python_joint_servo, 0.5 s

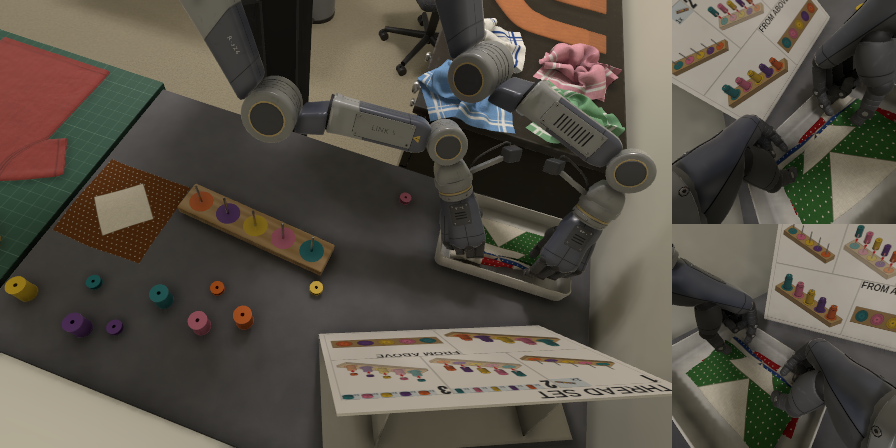R joints -33 44 -33 48 -10 -58 100, 539 215 34, 10 47 -88, 93 -36 -9, 14, tips 15 26 124, 15 67 125, 7 44 74, -10 40 66, -21 39 59. L joints 17 52 9 36 25 -81 -75, 615 299 35, -10 3 -99, -63 77 9, 15, tips 15 -26 125, 15 -68 125, 6 -43 74, -10 -40 66, -22 -39 59. Torso joints 648. Base. Camera 753 -244 740, -43 25 -87, 37 93 9
right.servo_j([-0.582, 0.763, -0.583, 0.831, -0.171, -1.018, 1.740])
right.gripper.move(0.014)
right.move_thumb(0.015, 0.026, 0.124)
right.move_index(0.015, 0.067, 0.125)
right.move_middle(0.007, 0.044, 0.074)
right.move_ring(-0.010, 0.040, 0.066)
right.move_little(-0.021, 0.039, 0.059)
left.servo_j([0.297, 0.907, 0.155, 0.620, 0.433, -1.416, -1.304])
left.gripper.move(0.015)
left.move_thumb(0.015, -0.026, 0.125)
left.move_index(0.015, -0.068, 0.125)
left.move_middle(0.006, -0.043, 0.074)
left.move_ring(-0.010, -0.040, 0.066)
left.move_little(-0.022, -0.039, 0.059)
torso.move(0.648)
base.move(0.000, 0.000, 0.000)

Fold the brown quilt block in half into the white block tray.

right.servo_j([-0.577, 0.776, -0.570, 0.920, -0.155, -1.112, 1.701])
right.move_middle(0.007, 0.044, 0.073)
left.servo_j([0.299, 0.904, 0.153, 0.729, 0.431, -1.513, -1.260])
left.move_little(-0.021, -0.039, 0.060)
